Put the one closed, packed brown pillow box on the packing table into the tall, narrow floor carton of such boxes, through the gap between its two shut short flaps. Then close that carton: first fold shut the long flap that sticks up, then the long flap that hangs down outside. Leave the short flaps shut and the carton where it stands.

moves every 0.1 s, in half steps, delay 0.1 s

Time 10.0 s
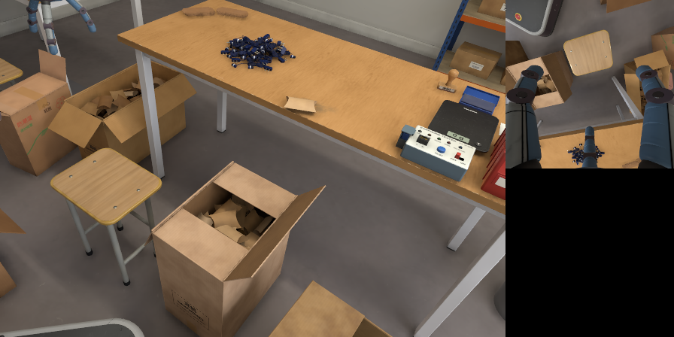C543 R386604482500600500482500598142t500418647i571541647m429541647e387543457

hold
R500504500
R500512500e500512500
R500526500e500526500
R500542500e500540500
R500556500e500552500
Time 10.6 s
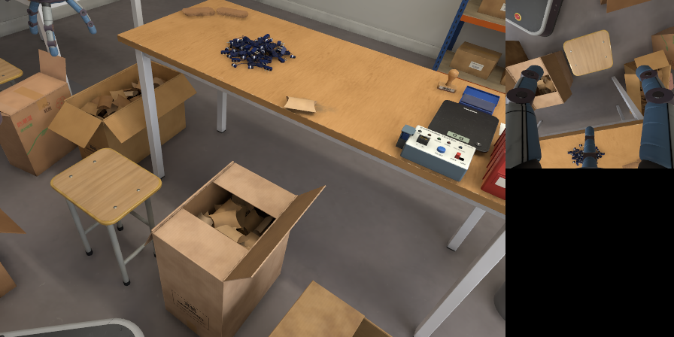C543 R386605482500600500482500598142t500418647i571541647m429541647e387544457

R500568500e500556500
R500568500e500556500
R500570500e500556500
R500568500e500556500
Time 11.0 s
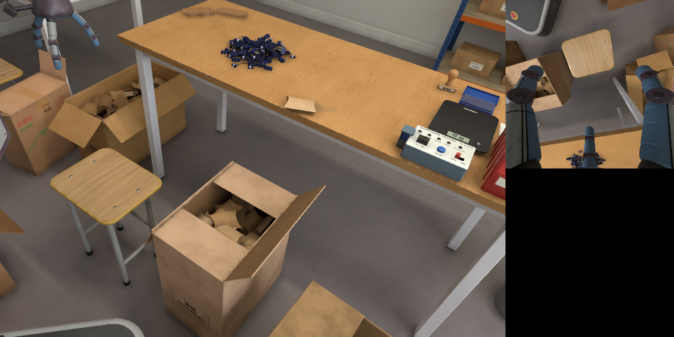C543 R386615482500600500482500598142t500418647i571541647m429541647e387554457

R500570500e500556500
R500568500e500556500
R500568500e500556500
R500568500e500556500
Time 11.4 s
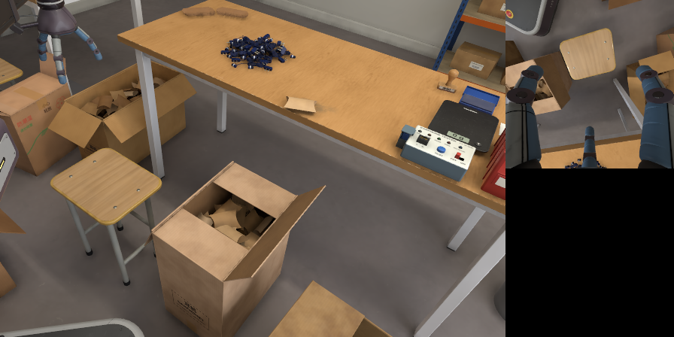C543 R386625482500600500482500598142t500418647i571541647m429541647e387564457

R500570500e500556500
R500568500e500556500
R500568498e500556500
R500564498e500556500
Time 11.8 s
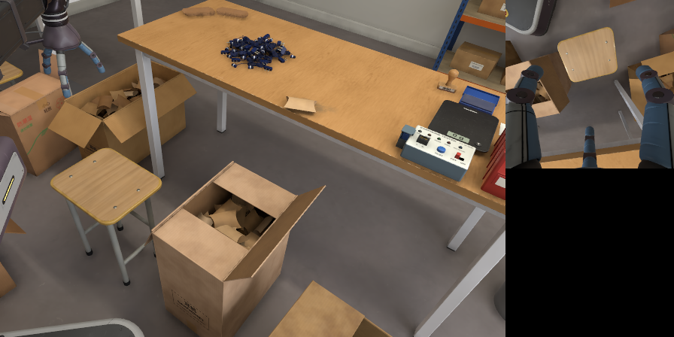C543 R386635482500600500482500598142t500418647i571541647m429541647e387574457

R500554500e500554500
R500538500e500538500
hold
hold
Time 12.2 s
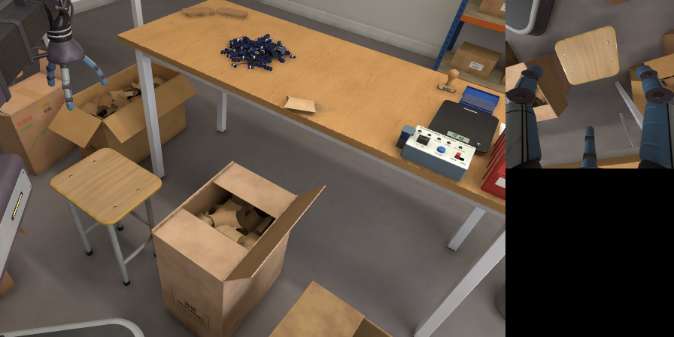C543 R386644482500600500482500598142t500418647i571541647m429541647e386583457

hold
hold
hold
R532498503500506500500t500504500i496498500m504498500
R566500507500512500500t500510500i492495500m508495500
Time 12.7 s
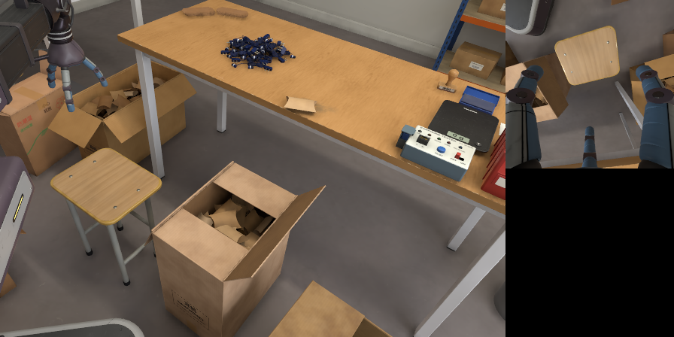C543 R386645481500600500482500598142t500418647i571541647m429541647e386584457

R604500510500518500500t500512500i490494500m510494500
R620500512500520500500t500510500i491495500m509495500
R632500511500524500500t500507500i491495500m509495500
R636498511500524500500t500506500i491495500m509495500
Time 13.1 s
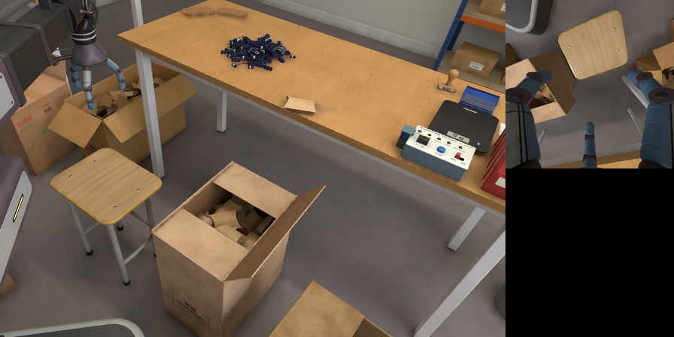C543 R400645483500600500491500600123t500430647i560535647m440535647e399584458

R638500511500524500500t500505500i491495500m509495500
R636500513500524498500t500506500i497498500m503498500
R638500513500524498500t500507500i497498500m503498500
R638500513500526498500t500500501i495497500m505497500
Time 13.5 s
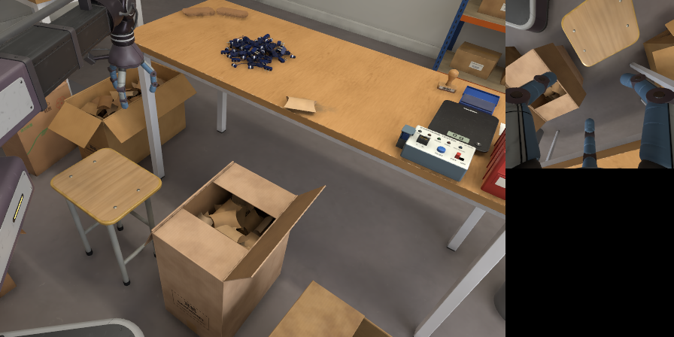C543 R426645485500600500507500600104t500439647i551529647m449529647e419584460

R638500511500524500500t500511500i479488498m521488498
R636500511500524500500t500500499i499500500m501500500
R636500511500524500500t500508499i495497500m505497500
R638500513500524498500t500497499i510506500m490506500
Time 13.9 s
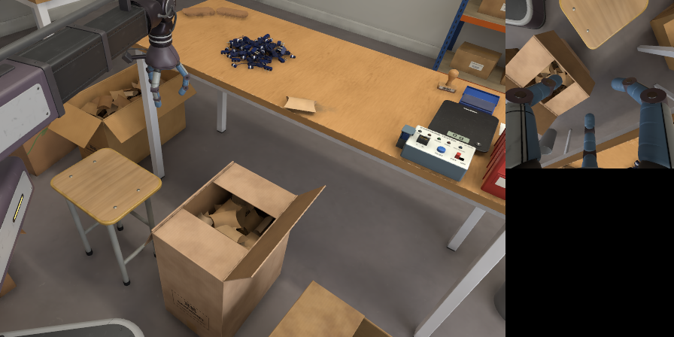C543 R450645487499600500521500598085t500445647i541524647m459524647e440584463

R638500513500526498500
R638500513500524498500t500497500
R636500511500524500500
R636500511500524500500
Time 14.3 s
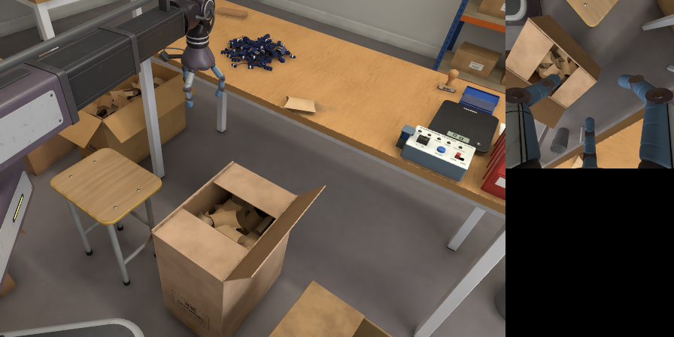C543 R474645489500600500536500593097t500443646i548528647m452528647e461584467

R636500513500526500500
R638500513500526498500
R638500513500524498500
R638500511500524498500
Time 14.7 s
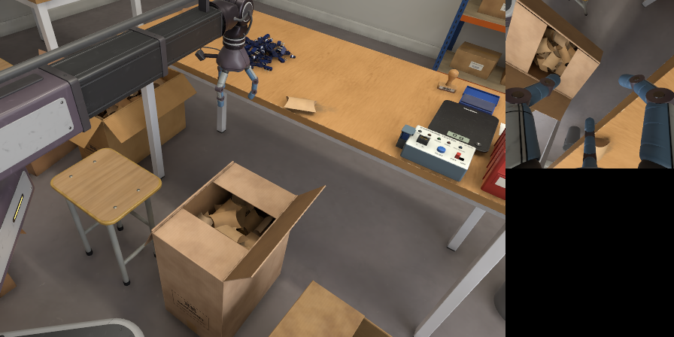C543 R498645491500600500549500587097t500443647i549528647m451528647e482584470

R636500513500524500500
R636500513500524500500
R636500513500518500500
R632500511500512498500
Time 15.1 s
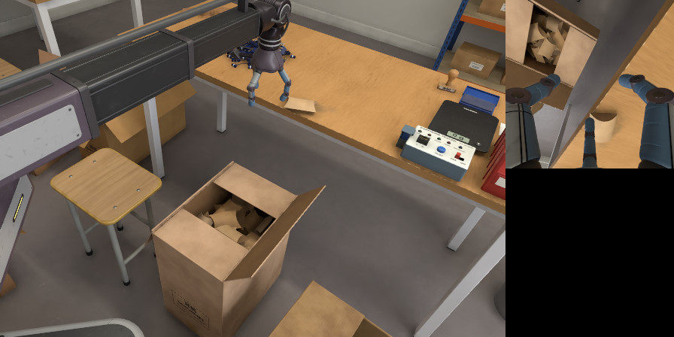C543 R521645494499600500561501579097t500443647i549528647m451528647e504584473

R620500510
R608500508
R590500508
R574500507
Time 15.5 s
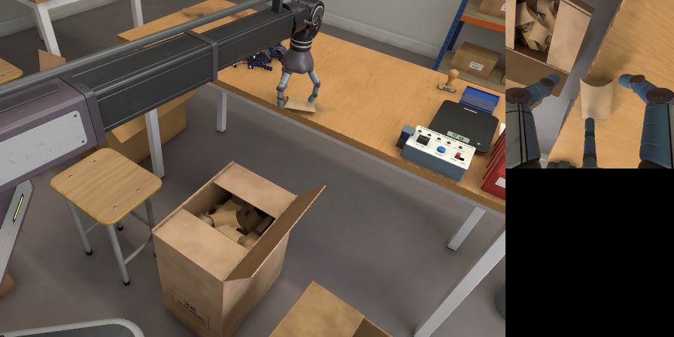C543 R542645495500600500564500577097t500443647i549528647m451528647e524584476

R554500505
R538500503
R522500502
hold
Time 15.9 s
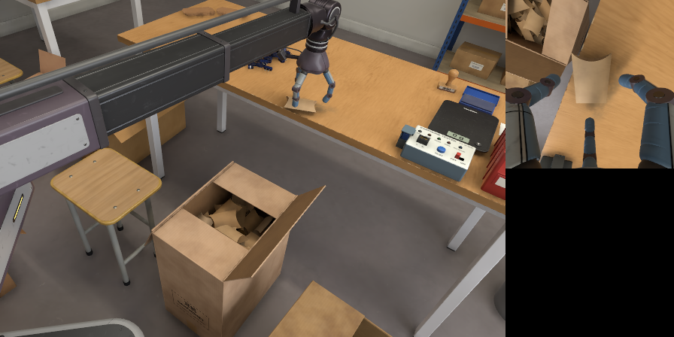C543 R551645496500600500564500577097t500443647i549528647m451528647e534584478

hold
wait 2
R498510500e500510500
R500526500e500526500
R500542500e500542500
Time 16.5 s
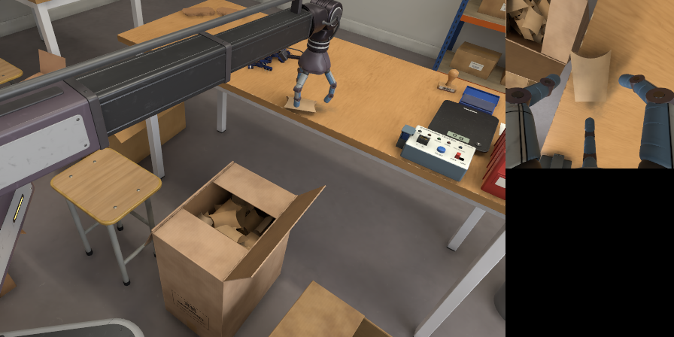C543 R552646496500600500564500577097t500443647i549528647m451528647e535584478

R500546500e500546500
R500534500e500536500
hold
R500504500
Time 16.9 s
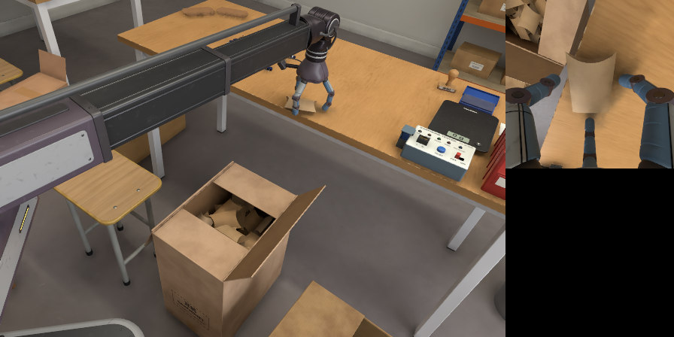C543 R552653496500600500564500577097t500443647i549528647m451528647e535591478

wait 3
Rt500506500i496497500m504497500
Rt500512500i491495500m509495500
Rt500512500i490494500m510494500
Rt500510500i489494500m511494500
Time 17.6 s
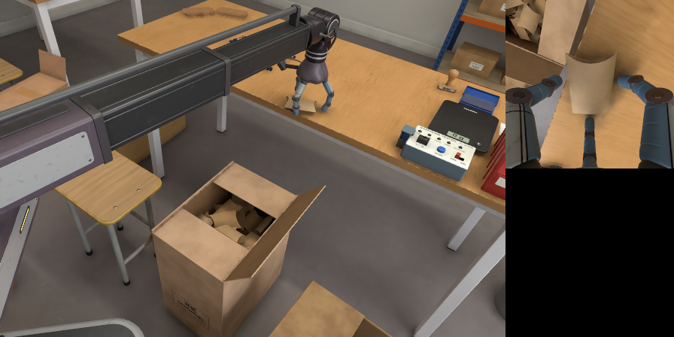C543 R552653496500600500564500577089t500448647i546526647m454526647e535591478

Rt500501500i498499500m502499500
Rt500502500i497499500m502499500
Rt500503500i498498500m502499500
Ri497498500
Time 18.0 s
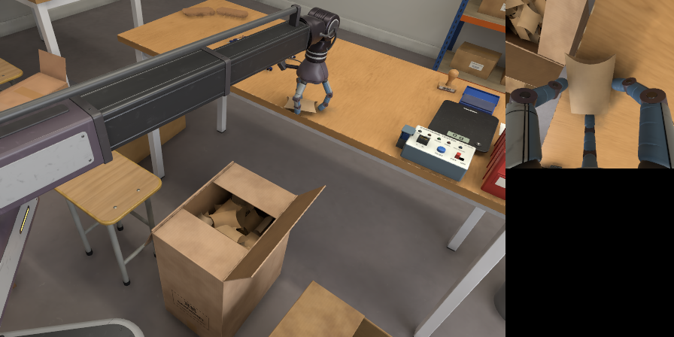C543 R552653496500600500564500577073t500455647i539523647m462522647e535591478

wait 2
Ri497497499
R500492500e500492500
R500476500e500476500
R500460500e500460500
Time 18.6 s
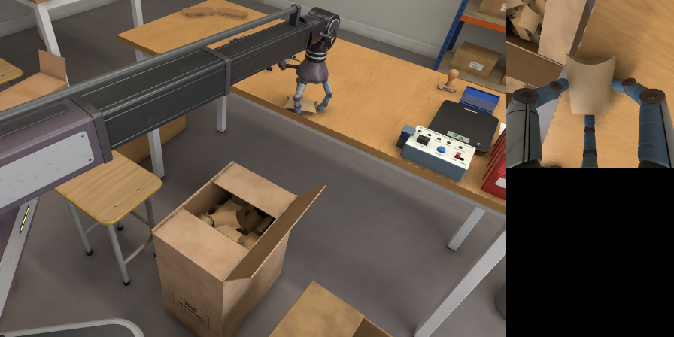C543 R552653496500600500564500577070t500457647i538522646m463521647e535591478

R500454500e500454500
R500462500e500462500
R500478500
hold
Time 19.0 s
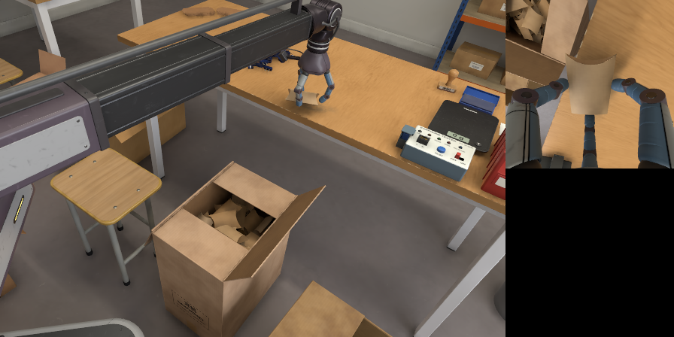C543 R552645496500600500564500577070t500457647i537522646m463521647e535584478

hold
hold
R476500480
R449500459500498500500
R419500436500496500500
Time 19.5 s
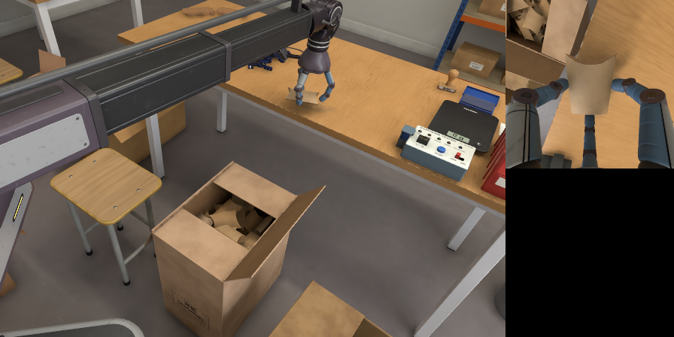C543 R551645496500600500564500577070t500457647i537522646m463521647e535583477

R404500424500494500500
R396500418
R392500414500496500500
R392498414500496502500
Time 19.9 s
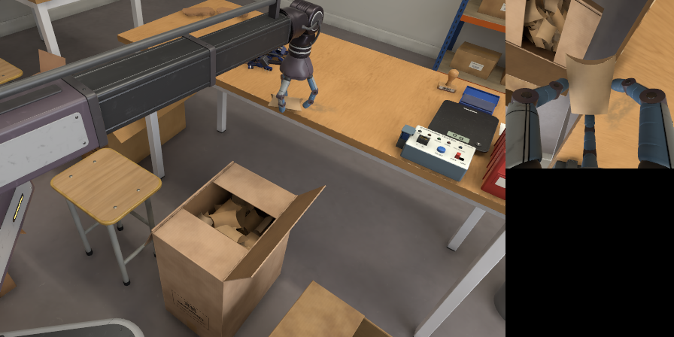C543 R536645484500600500562500579070t500457647i537522646m463521647e520584465

R392498414500494502500
R392498416
R392500416500494500500
R394500416
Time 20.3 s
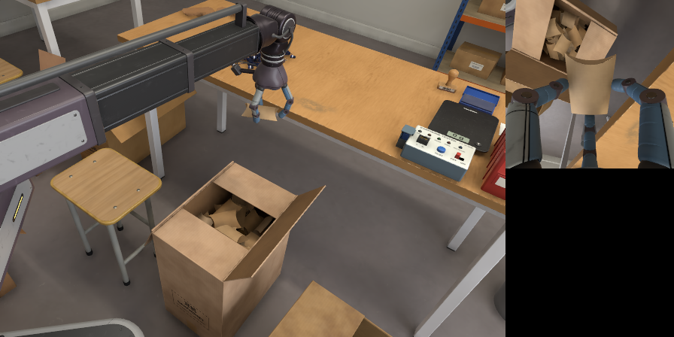C543 R518645469500600500560500580070t500457647i537522646m463521647e502583450

R398500418500496500500
R411500428500496500500
R427500443
R455500465
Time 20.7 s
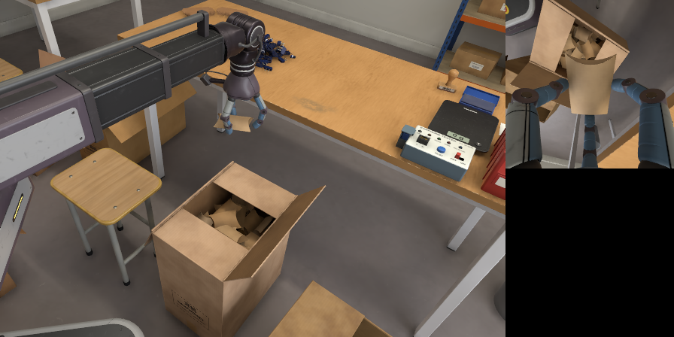C543 R500645455500600500558499582070t500457647i537522646m463521647e484583436

hold
hold
R500500500
hold
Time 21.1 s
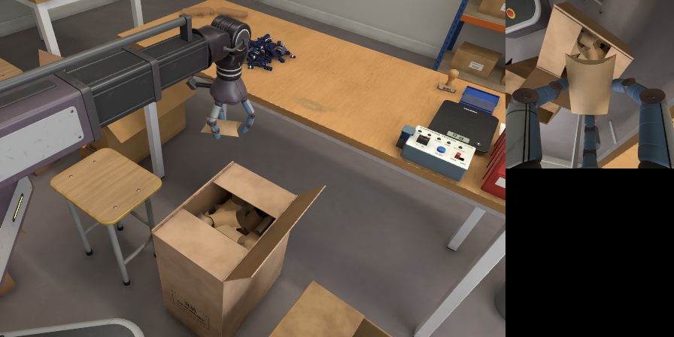C543 R494645451500600500557499582070t500457647i537522646m463521647e479583431

hold
R500504500
R500510500e500510500
R500518500e500520500
R500528500e500528500
R500536500e500536500
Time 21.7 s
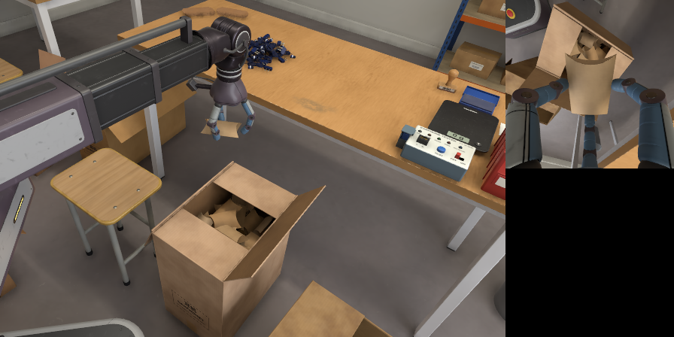C543 R494646451500600500557500582070t500457647i537522646m463521647e479585431

R500544500e500544500
R500552500e500548500
R500560500e500554500
R500566500e500556500
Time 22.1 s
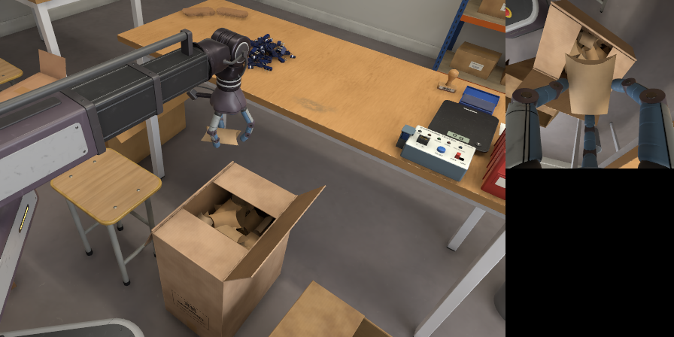C543 R494652451500600500557500582070t500457647i537522646m463521647e479592431

R500568500e500556500
R500568500e502556500
R500568500e502556500
R500570500e502556500
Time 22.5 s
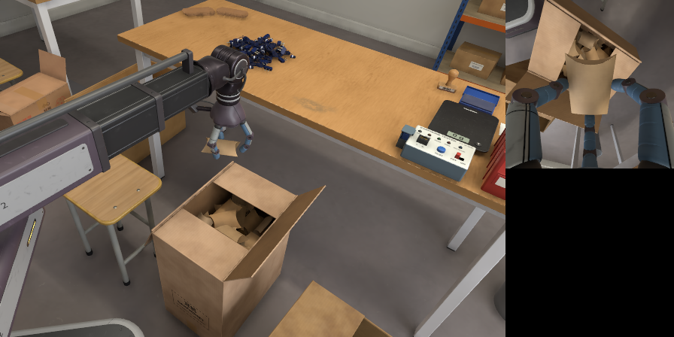C543 R494663451500600500557500582070t500457647i537522646m463521647e479602431

R500568498e500556500
R500568498e500556500
R500568500e502556500
R500568500e502556502
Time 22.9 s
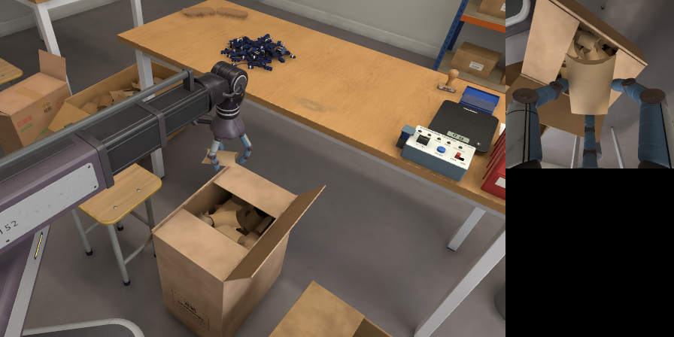C543 R494672451500600500557500582070t500457647i537522646m463521647e479612431

R500568500e502556502
R500568500e502556502
R500570500e502556502
R500570500e502556502
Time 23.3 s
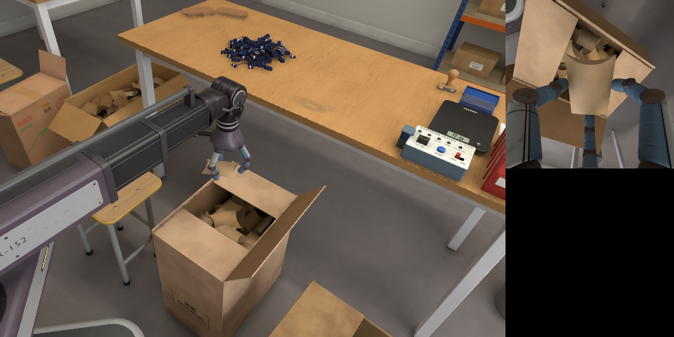C543 R494683451500600500557500582070t500457647i537522646m463521647e479622431

R500570500e502556502
R500568500e502556502
R500568500e502556502
R500568500e502556502
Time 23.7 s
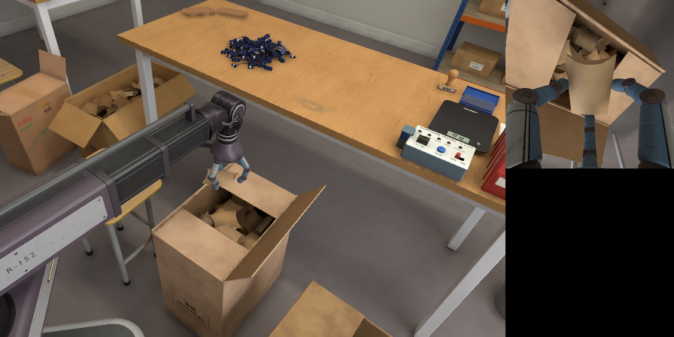C543 R494692451500600500557500582070t500457647i537522646m463521647e479632431

R500568500e502556502
R500568500e502556502
R500568500e502556502
R500570500e502556502
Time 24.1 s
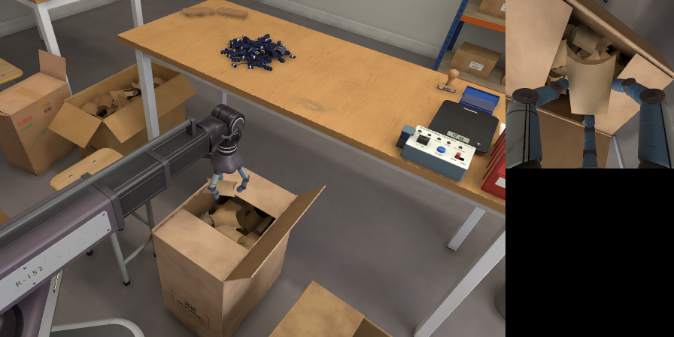C543 R494703451500600500557500582070t500457647i537522646m463521647e479642431

R500568500e502556502
R500570500e502556500
R500570500e502556500
R500568500e502556500
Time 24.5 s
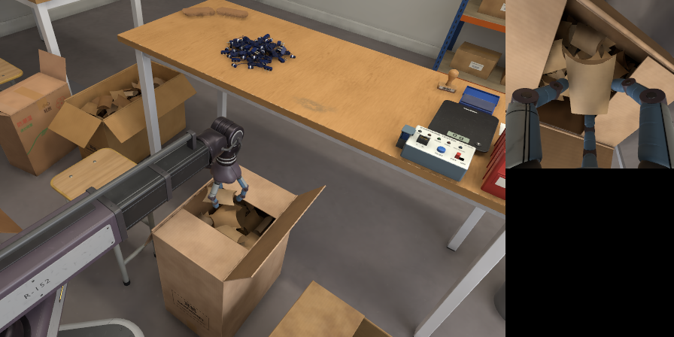C543 R494712451500600500557500582070t500457647i537522646m463521647e479652431

R500570500e502556500
R500568500e502556500
R500568500e502556500
R500568500e502556500
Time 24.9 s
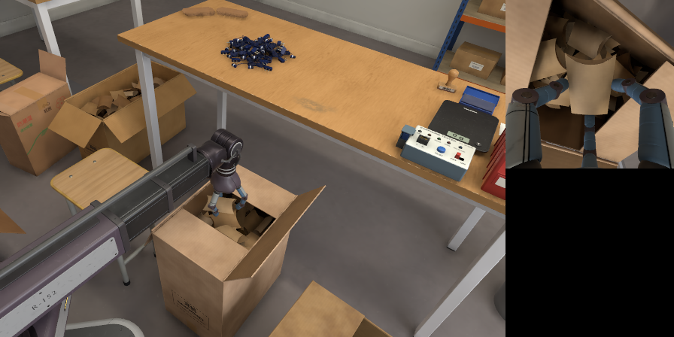C543 R494722451500600500557500582070t500457647i537522646m463521647e479662431

R500566500e502556500
R500560500e502556500
R500552500e502552500
R500542500e502542500
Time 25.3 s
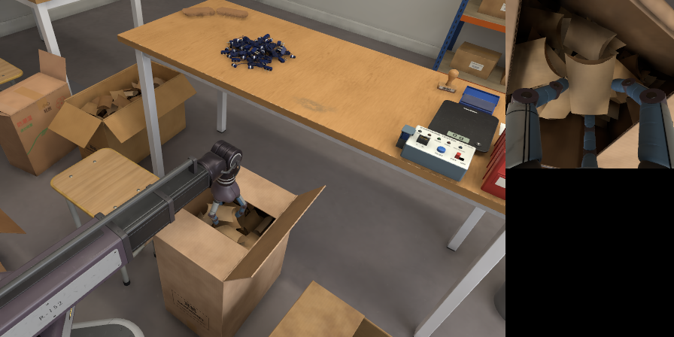C543 R494733451500600500557500582070t500457647i537522646m463521647e479672431

R500528500e502528500
R500516500e502516500
hold
hold
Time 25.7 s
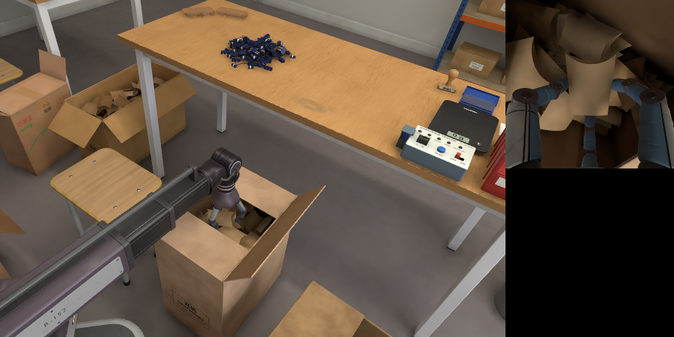C543 R494739451500600500557500582070t500457647i537522646m464521647e479678431

hold
hold
Ri499498500
Rt500501500i500499500
